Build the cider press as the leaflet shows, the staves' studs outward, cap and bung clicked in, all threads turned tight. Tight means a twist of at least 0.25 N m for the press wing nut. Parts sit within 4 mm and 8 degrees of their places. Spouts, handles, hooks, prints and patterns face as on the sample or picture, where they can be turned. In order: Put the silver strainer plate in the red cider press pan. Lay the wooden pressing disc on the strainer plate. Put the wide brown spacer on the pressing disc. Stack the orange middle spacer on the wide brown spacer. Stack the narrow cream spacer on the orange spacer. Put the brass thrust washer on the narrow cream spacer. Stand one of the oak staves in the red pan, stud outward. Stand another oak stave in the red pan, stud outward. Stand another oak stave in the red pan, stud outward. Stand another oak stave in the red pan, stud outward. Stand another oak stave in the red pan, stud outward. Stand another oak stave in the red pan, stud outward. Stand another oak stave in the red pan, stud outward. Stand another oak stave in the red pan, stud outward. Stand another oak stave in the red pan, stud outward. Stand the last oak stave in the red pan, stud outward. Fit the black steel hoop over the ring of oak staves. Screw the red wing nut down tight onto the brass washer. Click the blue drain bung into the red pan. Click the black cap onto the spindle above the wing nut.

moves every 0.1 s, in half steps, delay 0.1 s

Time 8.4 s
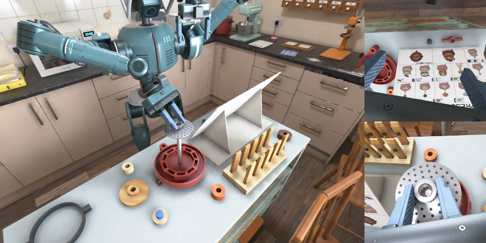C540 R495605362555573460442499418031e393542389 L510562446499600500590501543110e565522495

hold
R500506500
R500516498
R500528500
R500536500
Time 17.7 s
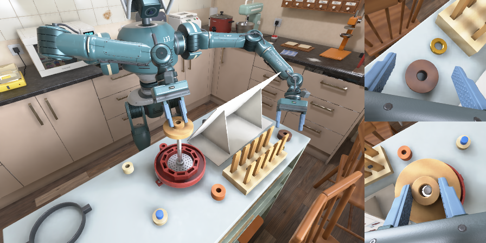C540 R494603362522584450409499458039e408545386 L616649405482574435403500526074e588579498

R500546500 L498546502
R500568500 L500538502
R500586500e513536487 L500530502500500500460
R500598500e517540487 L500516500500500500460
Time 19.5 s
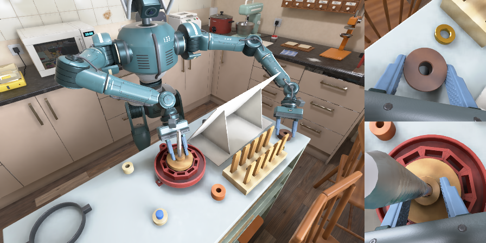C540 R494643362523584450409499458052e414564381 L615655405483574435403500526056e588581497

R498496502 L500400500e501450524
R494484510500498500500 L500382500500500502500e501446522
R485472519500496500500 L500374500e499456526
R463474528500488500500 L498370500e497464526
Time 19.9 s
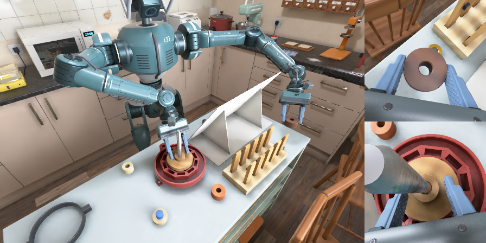C540 R493639364523584451410499456054e412562381 L615631405482574435403499525056e588571503

R438484533500480500500 L500370500
R408494531500470500500e387484510 L498370498
R387496522500460500500e353492525 L496374496
R380498496500456500500e332508544 L482388493500498500500
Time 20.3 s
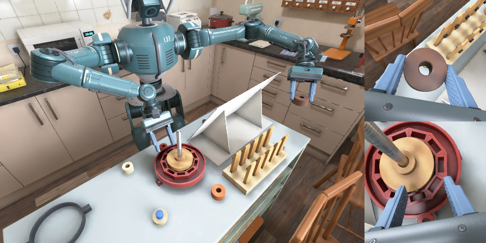C540 R474637370533584456422499438054e389559384 L615603404482574435403499525056e587563505

R386500466500458500500e335530560 L463406486500496500500
R403502441500460500500e365542563 L431442475500494500500
R421500428500464500500e411534552 L406472463500490500500
R447498435500472500500e450526532 L390490458500488500500
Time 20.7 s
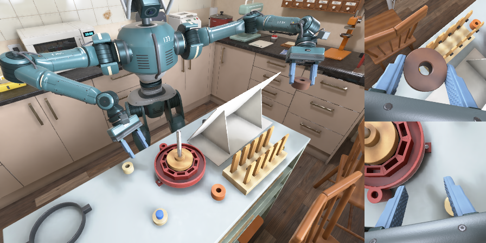C540 R453637360545584468443500418054e360566396 L602589399486574434402500520056e586557506

R468498456498482502500e477518515 L382496458500488500500e494482492
R485502479498490502500 L380500458500488500500
R496500494 L380500458498488502500
R500500498500500500500 L380500458498488502500
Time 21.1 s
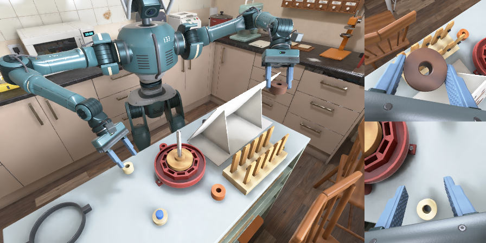C540 R448637354547584472450499413054e357568398 L576588390493573433401500511056e584551502

R500500500 L380500458500488502500
L380500456500486500500e463438434
L380500458500486500500e452434427
L380498458500488502500e442440423
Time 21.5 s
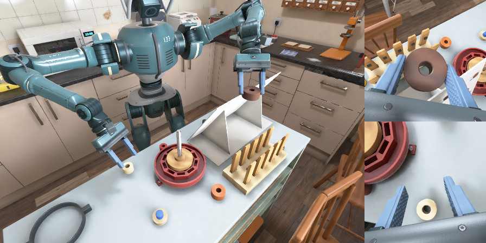C540 R448637354547584472450499413054e357568398 L553588382498573432400501503056e579542492

L382498458500488502500e434448419
L382500458500486502500e424452416
L382500458500486500500e416460418
L382498458500488500500e410470419
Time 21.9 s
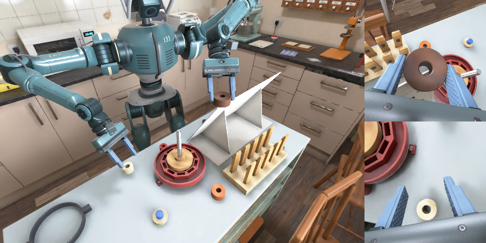C540 R448637354547584472450499413054e357568398 L524588371506573432400500492056e559528470

L382502458500488500500e404480423
L388512462498488502500e405490429
L402526467498490500500e415502438
L433550477498494500500e436514449
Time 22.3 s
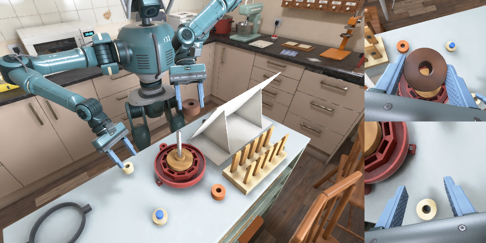C540 R448637354547584472450499413054e357568398 L500590363511573433401500484056e539526455

L463572486500496500500e460524460
L486566493e481522471
L496548500e493516484
L502524502e500508494
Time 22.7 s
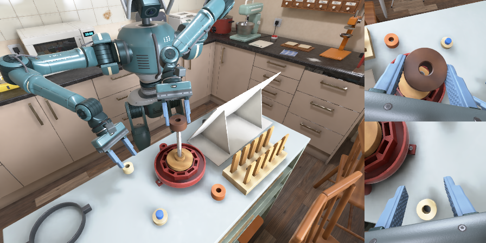C540 R448637354547584472450499413054e357568398 L495604361513573433402500482056e533530448

Le500502498
hold
hold
L500510500
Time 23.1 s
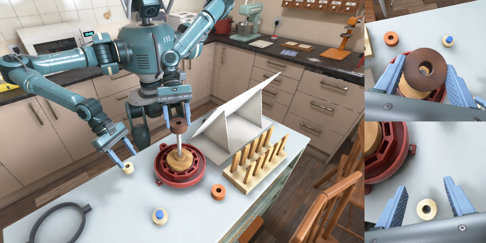C540 R448637354547584472450499413054e357568398 L495605361512573433402500482056e533530448

L500522500
L500530500
L500536500
L500554500
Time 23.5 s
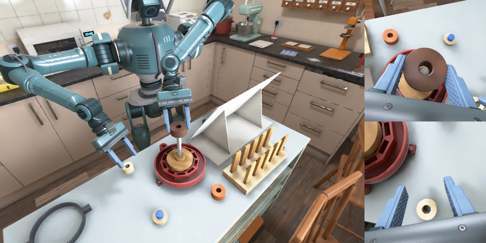C540 R448637354547584472450499413054e357568398 L495611361513573433402501482056e533533445

L500572500
L500584500
L498586500e510564468
L500574500e513562473
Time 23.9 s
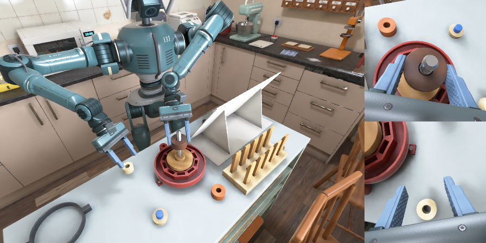C540 R448637354547584472450499413054e357568398 L495628361513573433402501482056e533543439

L500558500e513552481
L500540500e513542487
L500528500e512532493
Le508518496
